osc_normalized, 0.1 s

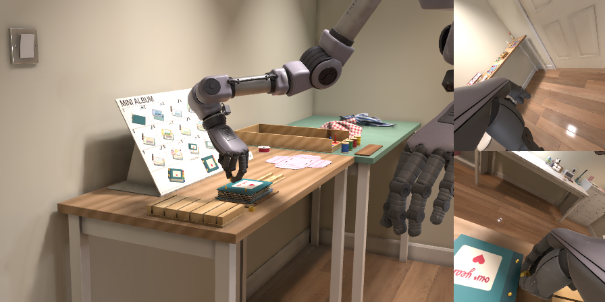R 368 -439 77, -6 -17 -98, -33 93 -14, 8, tips 14 33 124, 21 56 125, 5 56 125, -12 43 55, -28 39 51. L 593 425 239, 0 0 -100, -100 0 0, 96, tips 15 12 123, 26 -105 124, 5 -106 125, -16 -106 122, -40 -102 103. Base. Camera 1124 891 439, -47 -86 -19, -88 48 1

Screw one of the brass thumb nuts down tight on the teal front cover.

[-0.016, 0.036, -0.022, 0.087, 0.000, 0.187, 1.00, 0.000, 0.000, 0.000, 0.000, 0.000, 0.000, 0.000, 0.000, 0.000, 0.000, 0.000, 0.000, 0.000, 0.000, 0.000, 0.000, 0.000, 0.000, 0.000, 0.000, 0.000, -1.00, 0.000, 0.000, 0.000, 0.000, 0.000, 0.000, 0.000, 0.000, 0.000, 0.000, 0.000, 0.000, 0.000, 0.000, 0.000, 0.000, 0.000, 0.000]
